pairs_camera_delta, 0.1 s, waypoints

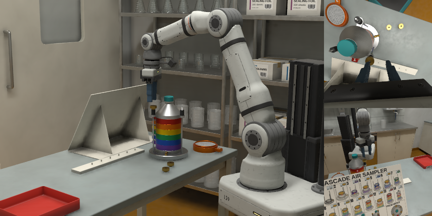R -41 -40 1992, -1 98 20, -29 18 -94, 40. Base. Camera 621, 0 -98 -20

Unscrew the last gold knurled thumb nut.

position x=+3 y=-5 z=+17 rotation rx=+0.0 ry=+11.7 rz=+2.4 | base forward=+0 left=+0 turn_left=+0.0
